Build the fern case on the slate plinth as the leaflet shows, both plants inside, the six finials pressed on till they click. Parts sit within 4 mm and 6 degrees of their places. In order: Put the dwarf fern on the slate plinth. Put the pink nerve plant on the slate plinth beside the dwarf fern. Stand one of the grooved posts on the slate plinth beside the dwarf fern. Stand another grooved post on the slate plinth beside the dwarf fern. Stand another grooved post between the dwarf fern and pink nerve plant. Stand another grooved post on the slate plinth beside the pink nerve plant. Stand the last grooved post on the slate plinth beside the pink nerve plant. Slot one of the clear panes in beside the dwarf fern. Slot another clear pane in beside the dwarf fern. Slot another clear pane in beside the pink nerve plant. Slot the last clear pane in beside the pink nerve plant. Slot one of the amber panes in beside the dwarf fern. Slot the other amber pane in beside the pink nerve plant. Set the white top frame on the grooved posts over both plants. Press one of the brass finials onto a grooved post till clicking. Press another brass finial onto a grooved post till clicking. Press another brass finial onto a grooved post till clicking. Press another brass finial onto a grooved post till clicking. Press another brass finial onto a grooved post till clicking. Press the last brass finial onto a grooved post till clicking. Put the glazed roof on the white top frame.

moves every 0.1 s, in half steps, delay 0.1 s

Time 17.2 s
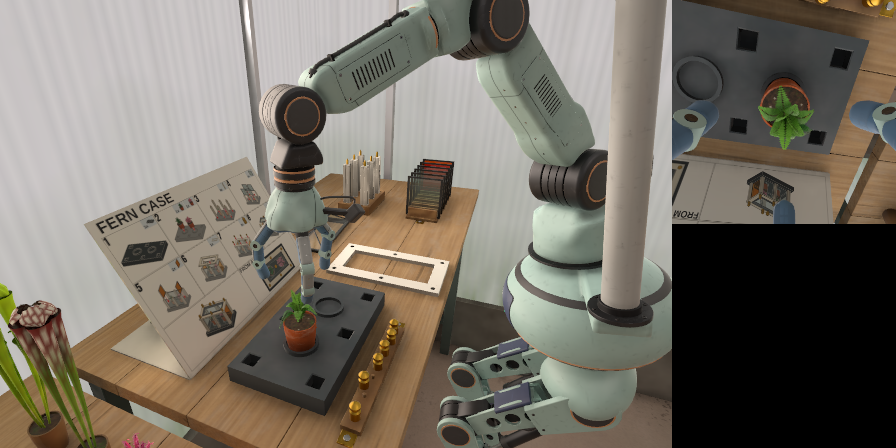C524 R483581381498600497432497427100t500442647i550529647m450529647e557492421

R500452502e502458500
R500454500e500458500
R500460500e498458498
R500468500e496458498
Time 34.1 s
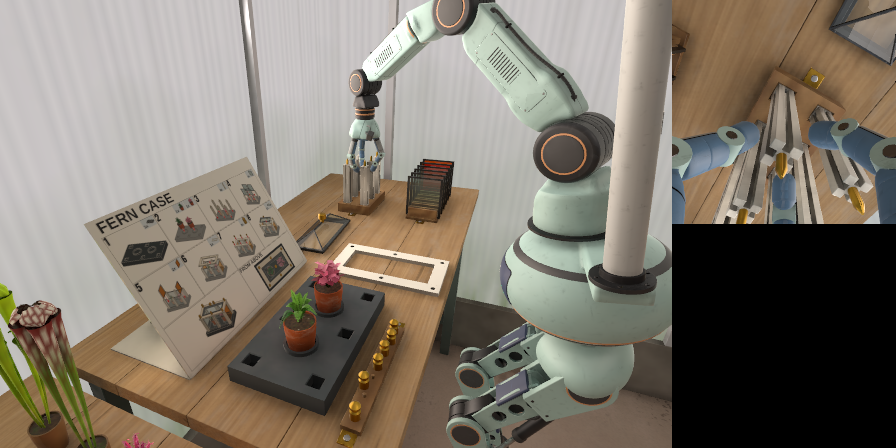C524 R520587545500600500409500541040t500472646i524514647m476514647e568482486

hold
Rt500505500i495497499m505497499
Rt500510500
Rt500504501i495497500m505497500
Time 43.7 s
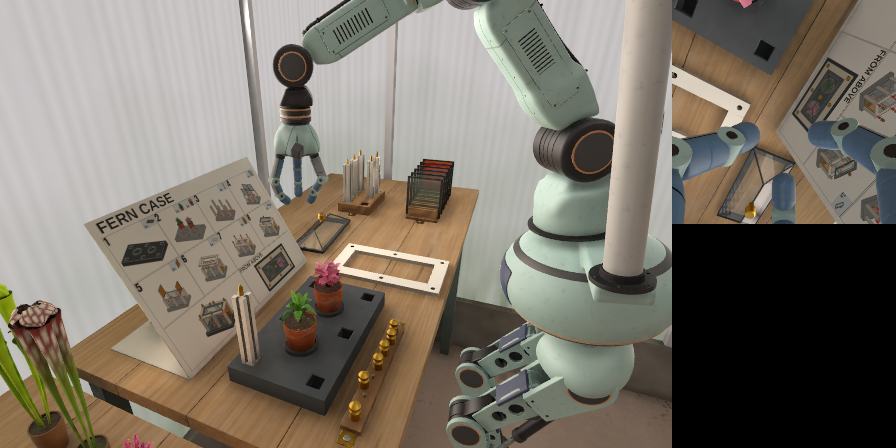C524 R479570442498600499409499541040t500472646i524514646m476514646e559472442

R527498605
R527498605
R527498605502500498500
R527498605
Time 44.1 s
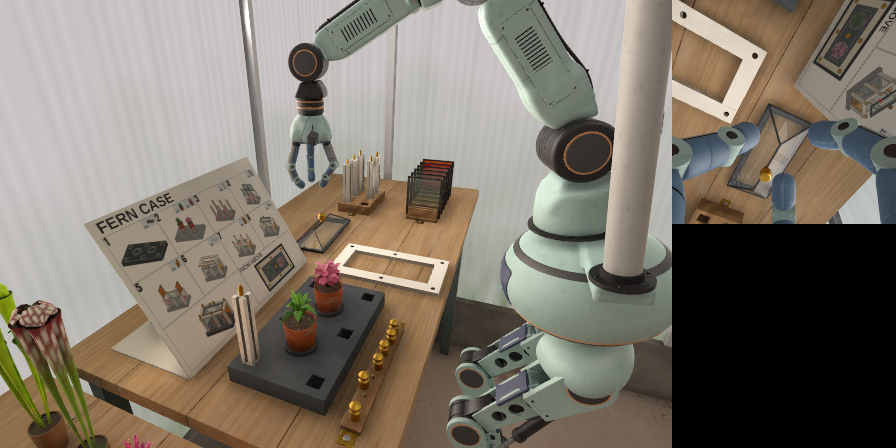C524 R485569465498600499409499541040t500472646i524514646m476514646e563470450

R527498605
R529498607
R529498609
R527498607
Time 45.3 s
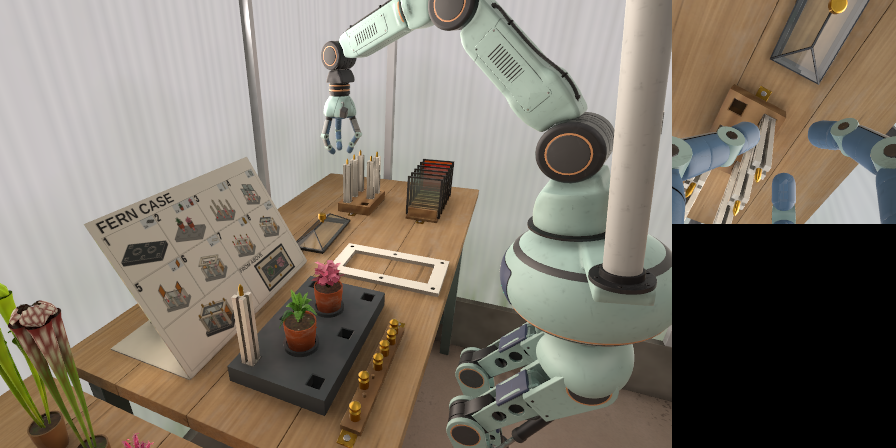C524 R502568536500600499409500540040t500472646i524514646m476514646e564480479

R523528586
R515540556
R506540523
R501526506
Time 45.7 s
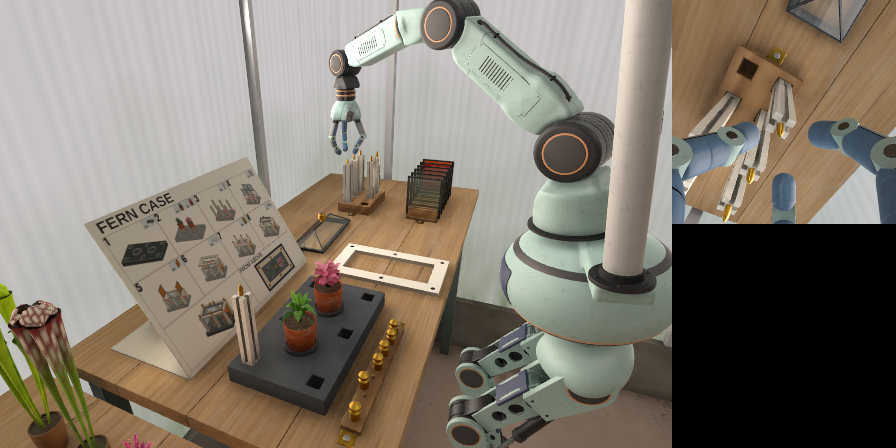C524 R506575551500600499409500541040t500472646i524514646m476514646e563489489

hold
hold
hold
R500510498500502498500
R500522498
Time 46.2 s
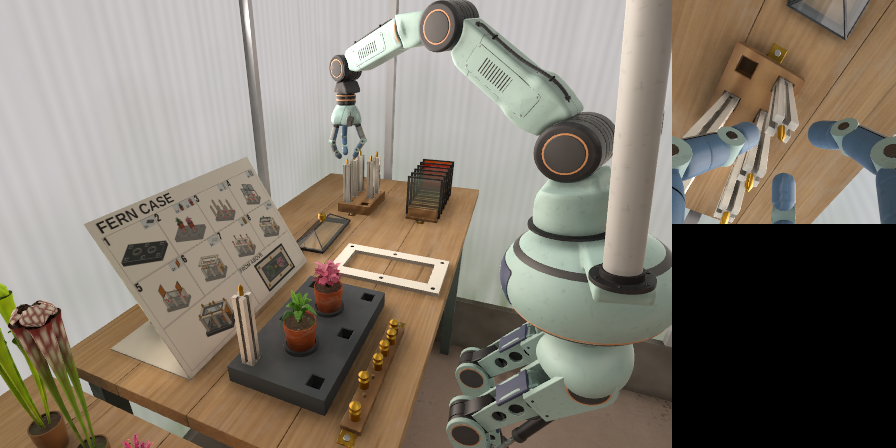C524 R506577552500600499409500541040t500472646i524514646m476514646e563490490

R500534498
R500540500
R500538500
R500528500
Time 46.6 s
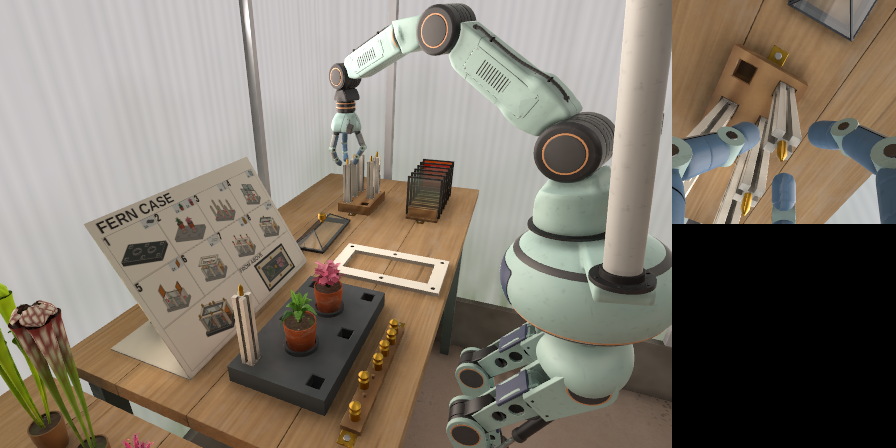C524 R506583551501600499409501541040t500472646i524514646m476514646e561492491

hold
R500504500
R500500500
Rt500510500i491495500m509495500
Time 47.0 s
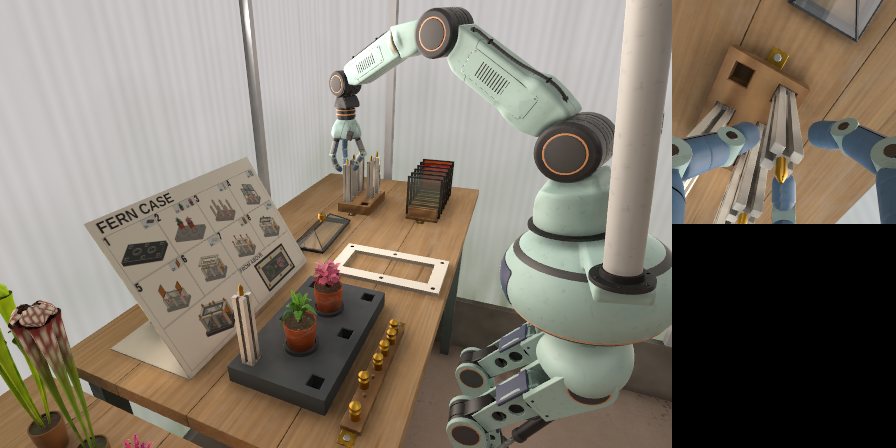C524 R506587551501600499409501541040t500472646i524514646m476514646e561493492

Rt500502500i496498499m504498499
Rt500503500i497499500m503499500
Rt500504500i496498500m504498500
Rt500504501i497498501m503498501
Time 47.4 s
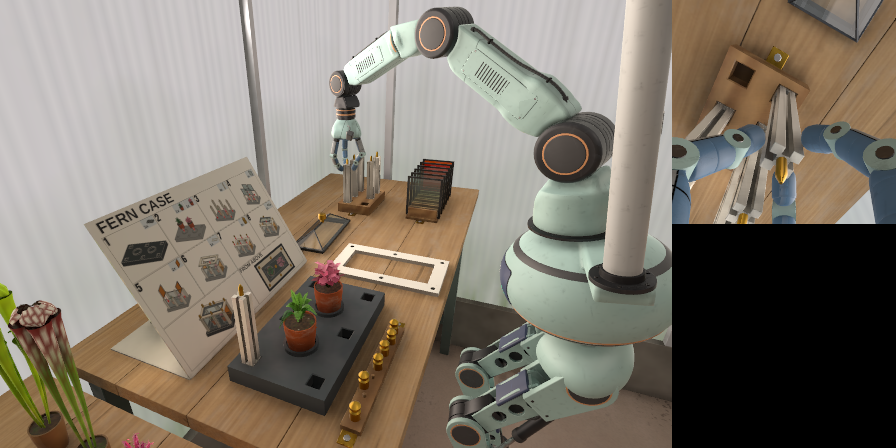C524 R506587551501600499409501541030t500477646i520511646m480512646e561493492

Rt500504500i496498500m504498500
Rt500501499i497499498m502499498
Rt500504497i493496496m506496496
R500492500
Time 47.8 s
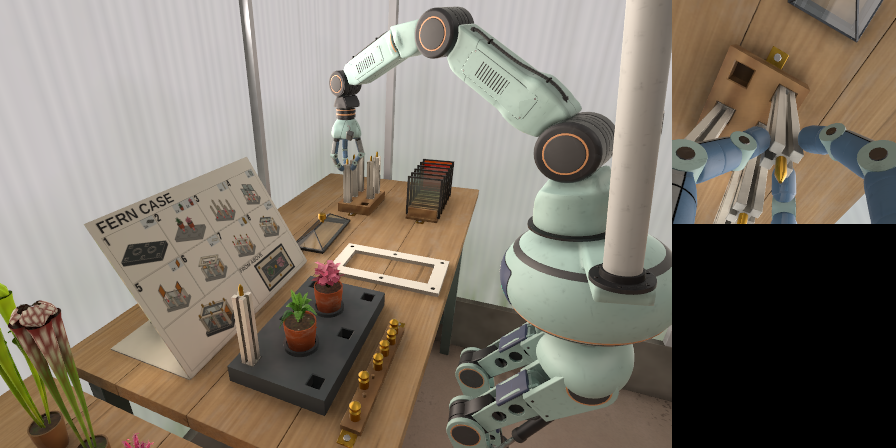C524 R506587551501600499409501541024t500480646i517510646m482510646e561493492

R500474500t500505499m507497498
R500462500i494497498
R500460500t500504499
R500468500
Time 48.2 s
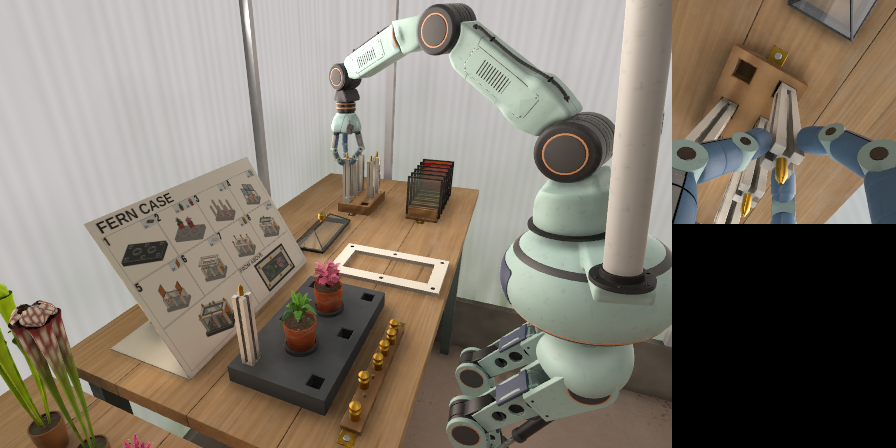C524 R506581551501600499409501541022t500482646i517509646m483509646e561492491

Ri493497497m507497497
hold
hold
hold
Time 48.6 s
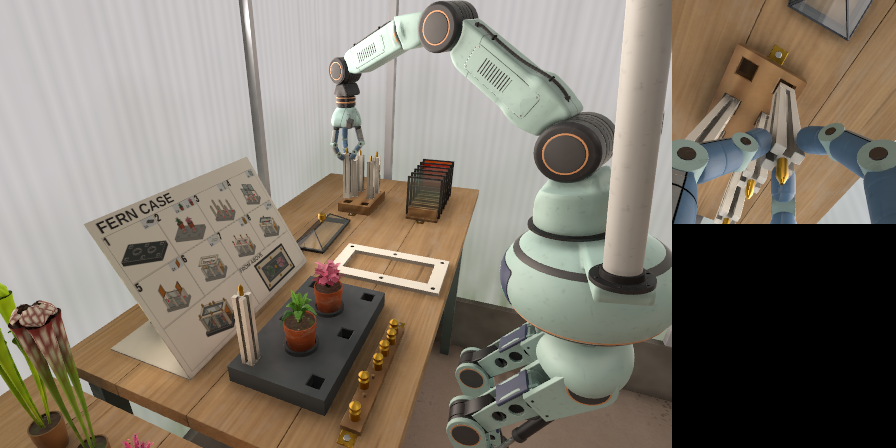C524 R506578551501600499409501541022t500482646i517509646m483509646e562491490

R498480496
R497460488
R496450457
R492450425
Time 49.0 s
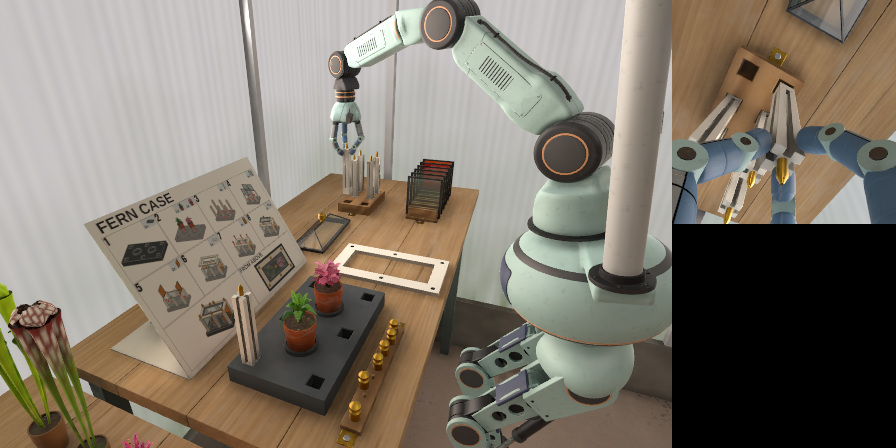C524 R506572547501600499409501541022t500482646i517509646m483509646e563486487

R491462401
R489476393500500500500
R487482391
R487482391
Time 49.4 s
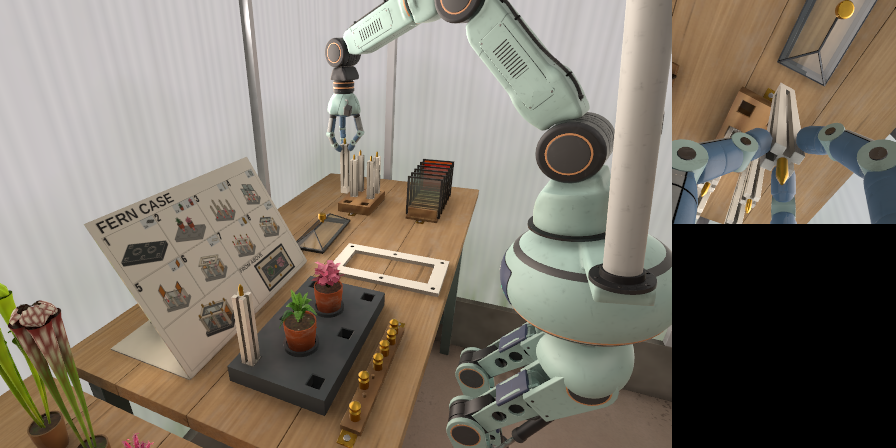C524 R504566527500600500409500541022t500482646i517509646m483509646e566477476

R489484391i493498497m507498497
R488482389
R487482391
R489484393
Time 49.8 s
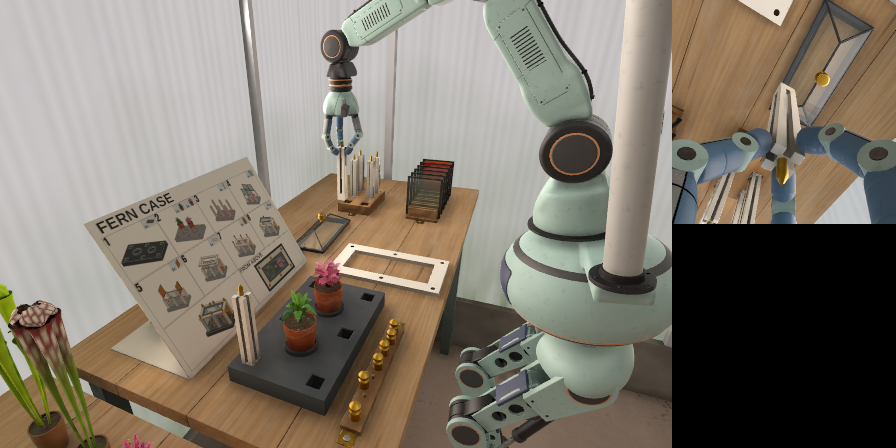C524 R502562503501600500409500541022t500482646i517509646m483509646e571468463

R489484393
R487482392
R488482389
R488482389
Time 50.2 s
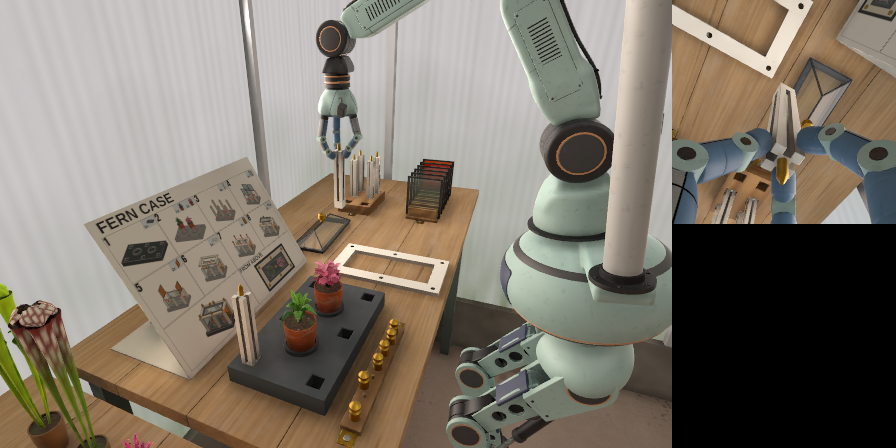C524 R500558479501600501409500541022t500482646i517509646m483509646e575464454

R487482392
R489484395
R487484391
R487484391
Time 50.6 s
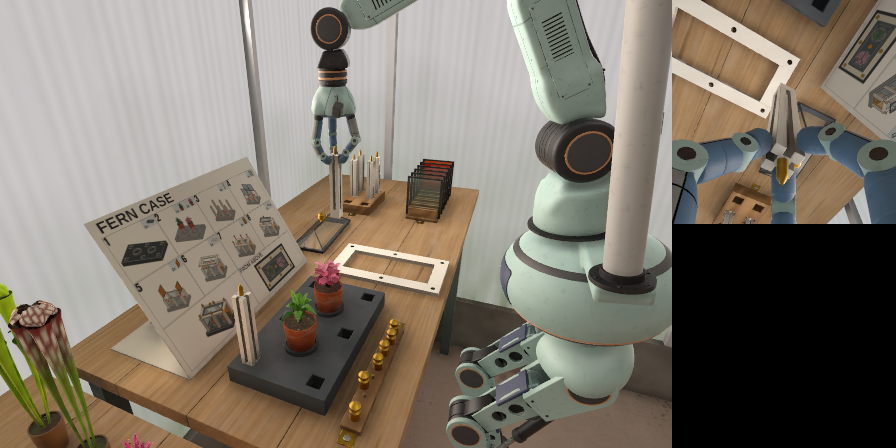C524 R498554455501600501409501541022t500482646i517509646m483509646e578461447

R487484392
R489482393
R487482392
R487484391
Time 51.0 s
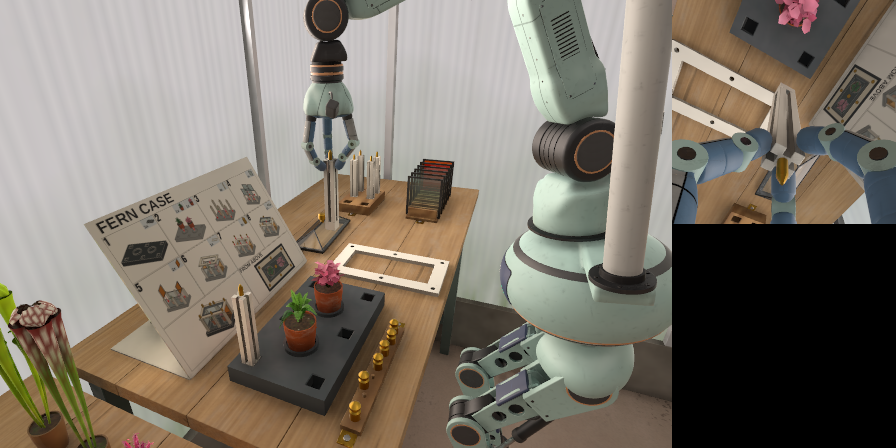C524 R495550431501600501409501541022t500482646i517509646m483509646e577461441

R487484391
R489484393i492499498m508498497
R489482393
R489484393
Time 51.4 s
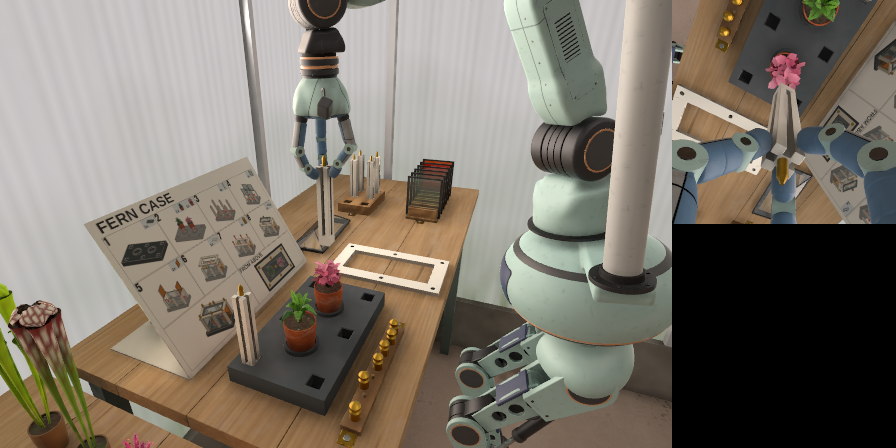C524 R493547407501600501409501541022t500482646i517510646m483510646e573463435

R487484391i492498497
R488486389
R488494389
R489510393t500502499
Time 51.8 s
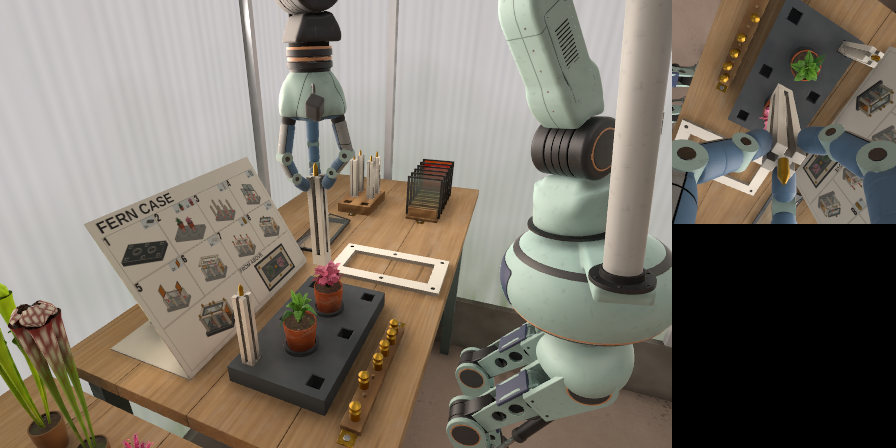C524 R491544380501600501409501541022t500482646i517510647m483510646e565469422

R490536403
R491562417500500502500
R493584443
R495600465
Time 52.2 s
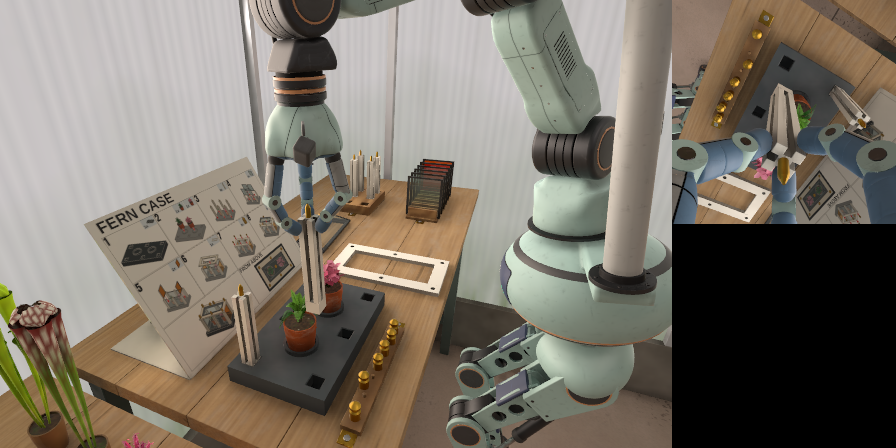C524 R490553363501600501409500541022t500482646i517510647m483510646e560476412

R499604484
R500596496
R500570500
R502546502
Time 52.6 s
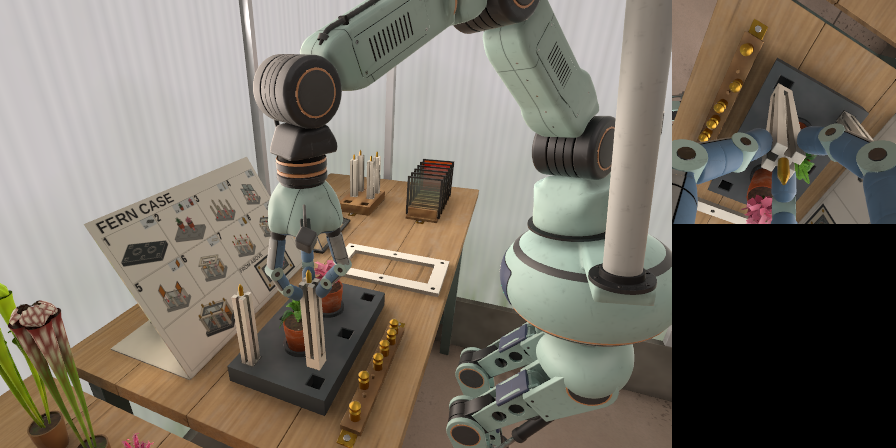C524 R489575360501600501409500541022t500482646i517510647m483510646e555482408

R500524502
hold
R500500500
Rm508498497
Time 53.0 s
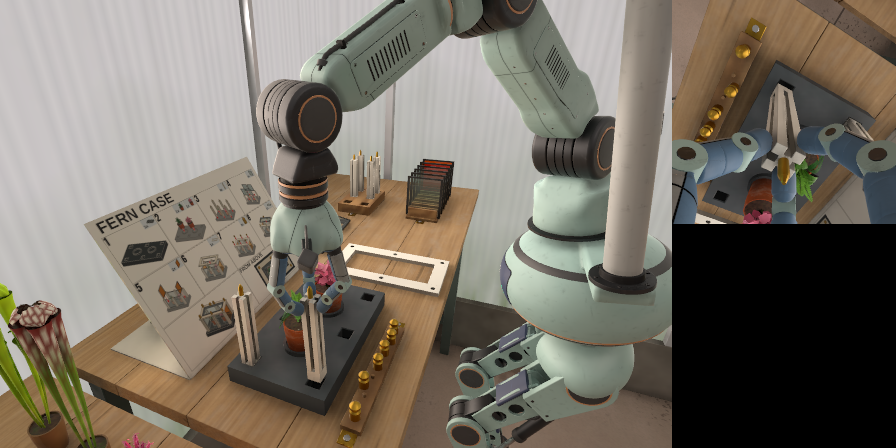C524 R489579360501600501409500541022t500482646i517510647m483510646e554484407

hold
R498502498
R494506495i492498496
R496510496
R498514498i492498497
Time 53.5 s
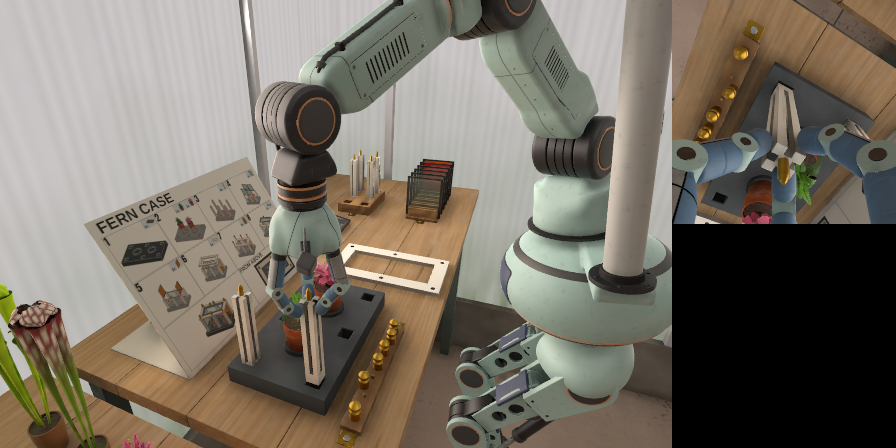C524 R489580359501600501409500541022t500482646i517510646m483510646e553484407

R502516502498498502500
R506518505496498504500
R506518505
R502518502
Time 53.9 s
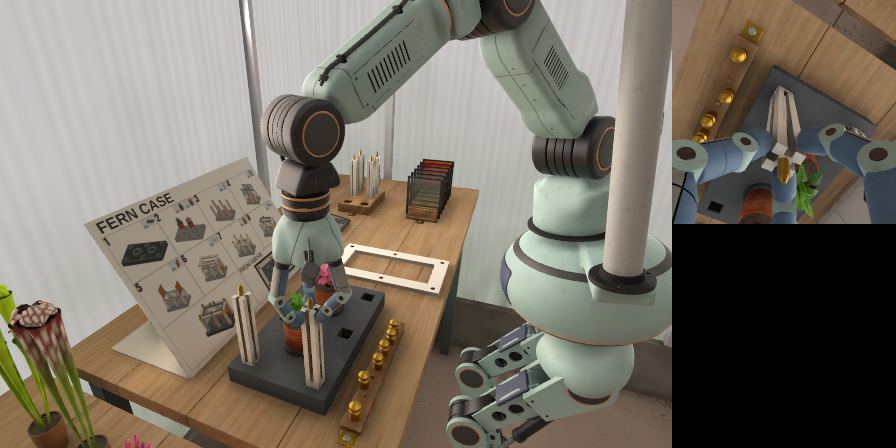C524 R489584360499600499409500541022t500482646i517510646m483510646e553484407

R500514500
hold
Rt500501500
hold
Ri493498498m506499498
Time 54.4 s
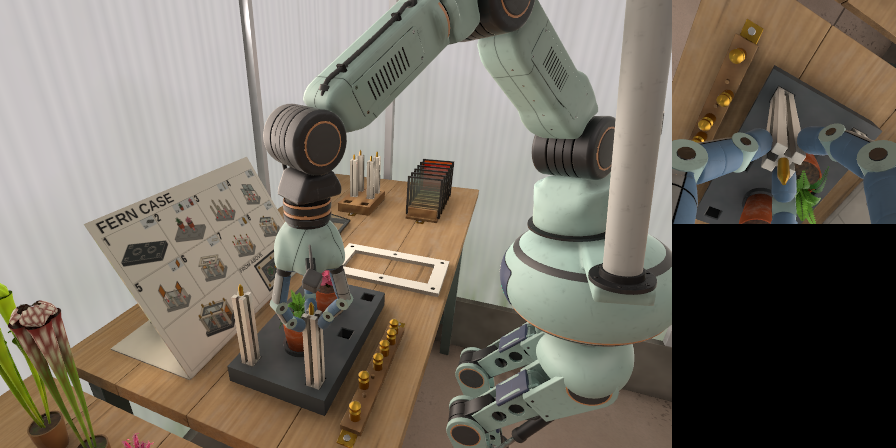C524 R489586360499600499409500541022t500482646i517510646m483510646e553485407

Ri498499499m502500499
Rt500499500i501501500m499501500
Rt500497500i503502500m497502500
Rt500495500i504503500m496502500
Rt500492500i506504500m494504500
Rm495503500
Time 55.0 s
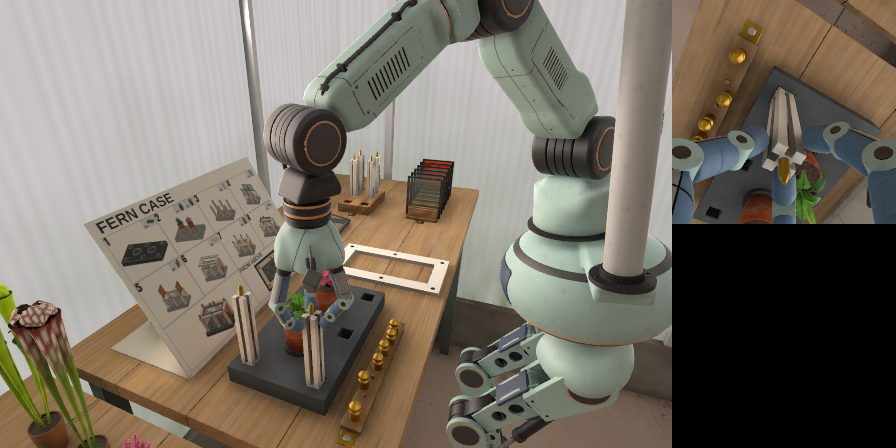C524 R489586360499600499409500541030t500478646i520512647m480512646e553485407

hold
Rt500498500
hold
hold
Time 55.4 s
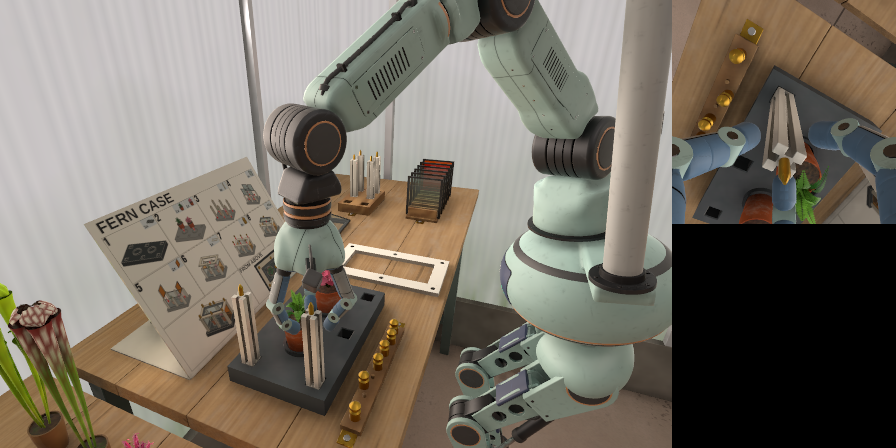C524 R489586360499600499409500541040t500473646i524514647m476514646e553485407

R500482500
R502460504
R505436516
R507426535
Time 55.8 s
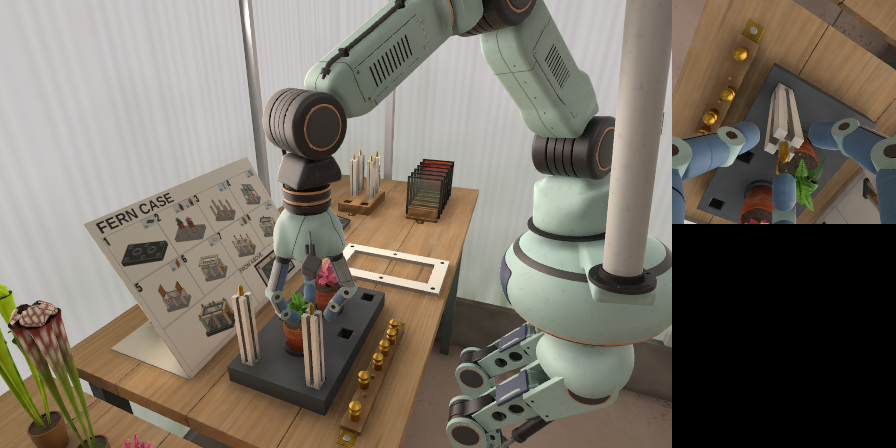C524 R490580360499600499409499541041t500472646i525514647m476514646e554483408

R512446567
R518476594
R521492604
R521498606
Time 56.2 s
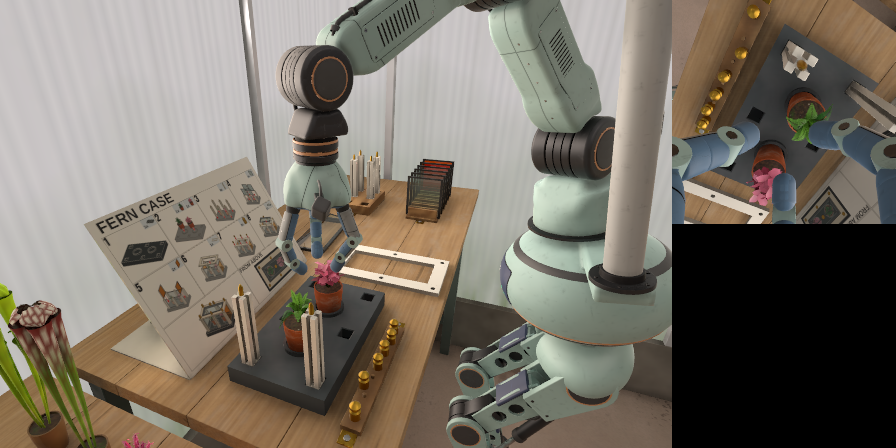C524 R492571376499600498409499541041t500472646i525514647m476514646e560474417

R521500604
R521498604
R521498606
R521498604
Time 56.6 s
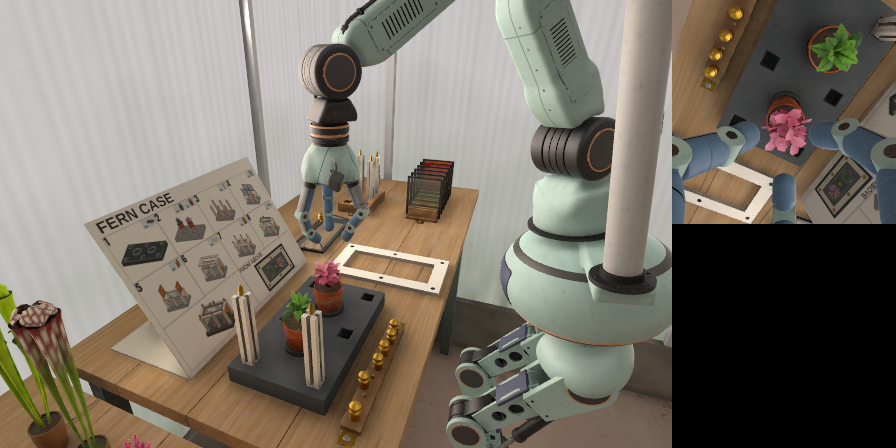C524 R497570399499600498409500541041t500472646i525514647m476514646e567467429

R521498606
R519498604
R521498604
R521498604
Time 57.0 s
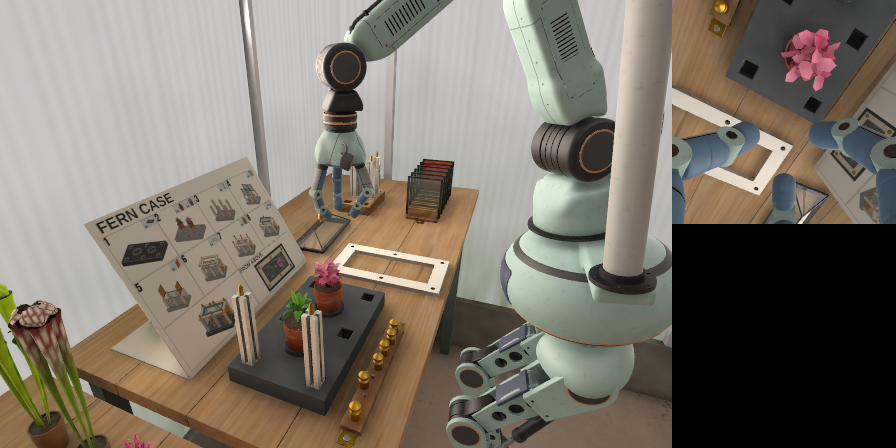C524 R501570423499600498409500541041t500472646i525514647m476514646e574463438

R521498604
R521498606
R521498606
R521498606
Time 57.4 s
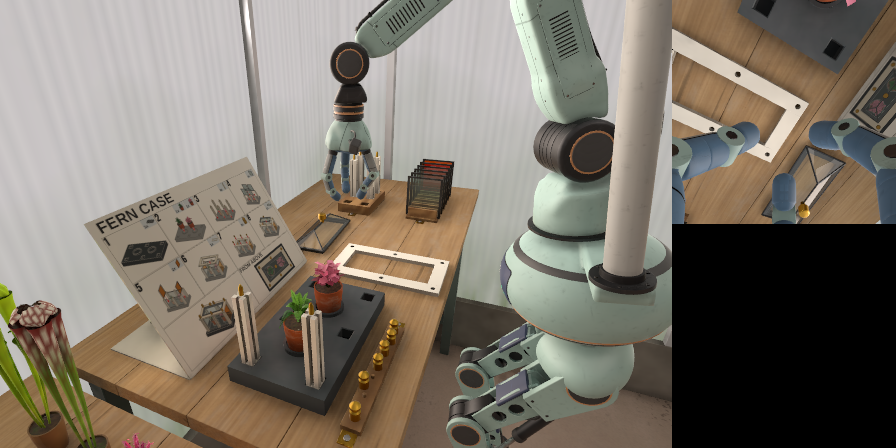C524 R506569449499600498409500541041t500472646i525514647m476514646e580460446

R519498604504500498500
R521498604
R521498604
R521498606
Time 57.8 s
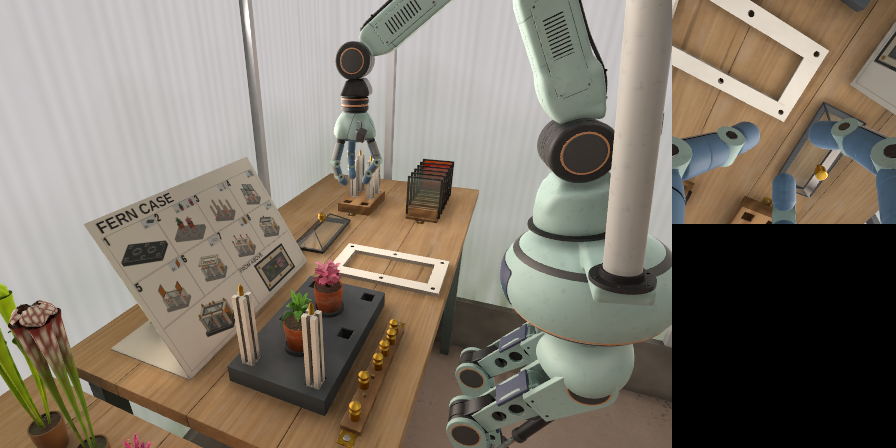C524 R509569469499600499409500541041t500472646i525514647m476514646e581460449

R521498606
R521498604
R521500604
R519500604
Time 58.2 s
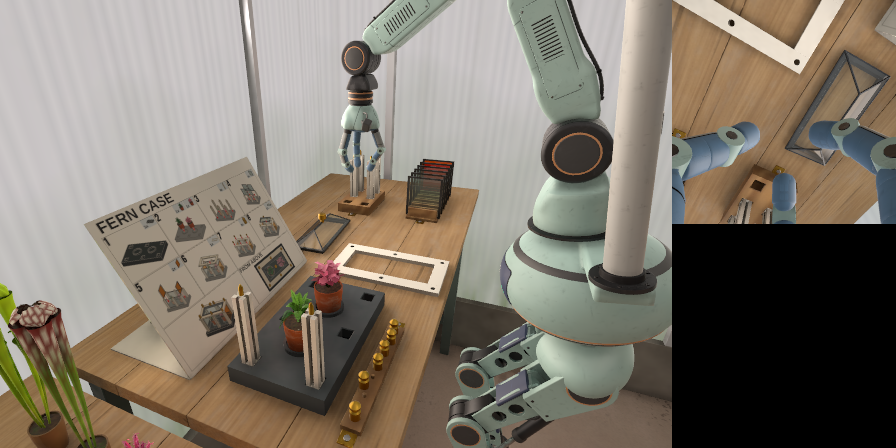C524 R514569492499600499409500541041t500472646i525514647m476514646e580462455

R519498602
R521498604
R521498604
R521498604
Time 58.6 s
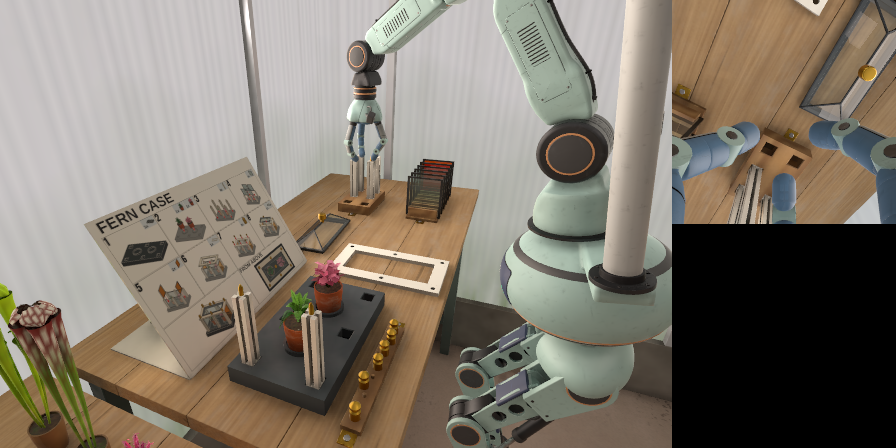C524 R518568515499600499409500541041t500472646i525514647m476514646e578465464

R521498602
R521498606502500498500
R521500606
R521502604
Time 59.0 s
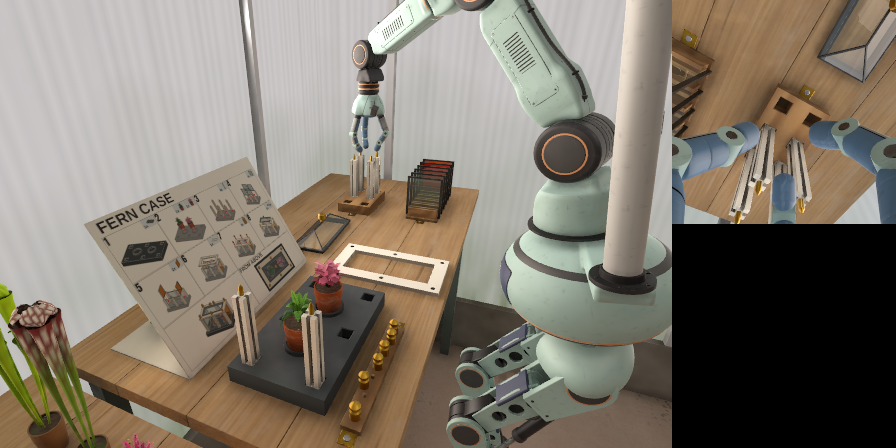C524 R522568538500600499409500541041t500472646i525514647m476514646e575471476

R520516596
R517530584
R510538551
R504540520
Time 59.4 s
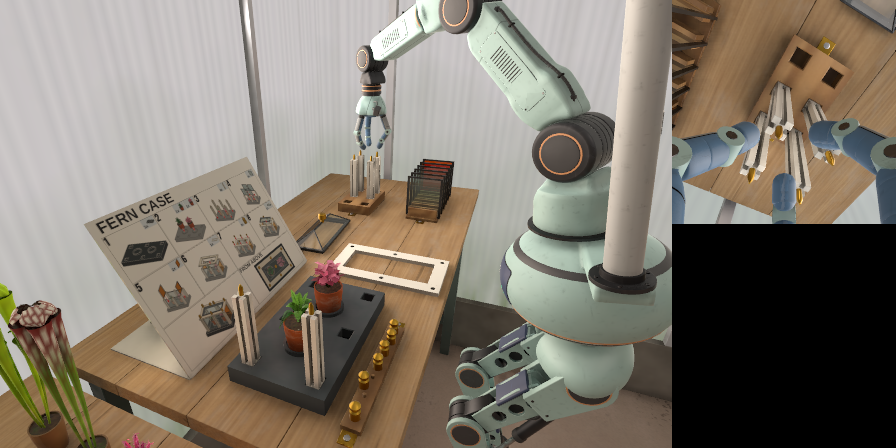C524 R526572558500600499409500541041t500472646i525514647m475514646e573481489

R500526504
hold
hold
hold
R502510500
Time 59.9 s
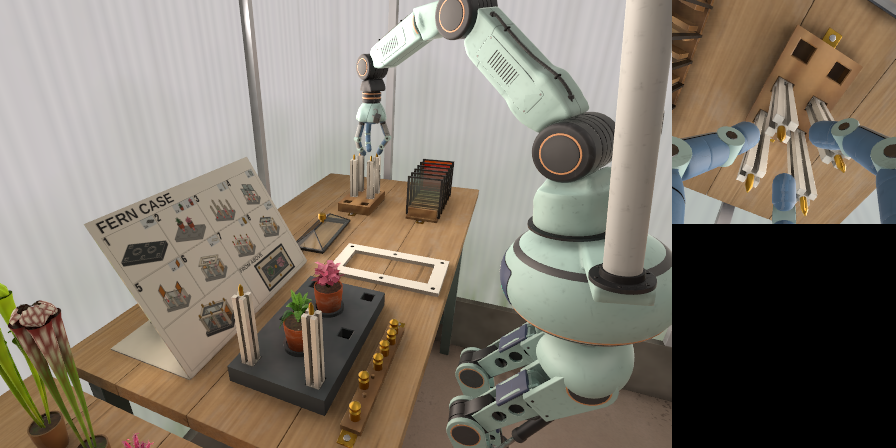C524 R526577559500600499409500541041t500472646i525514647m475514646e572484492

R502522500500502500500
R500534500
R500542500
R500538500
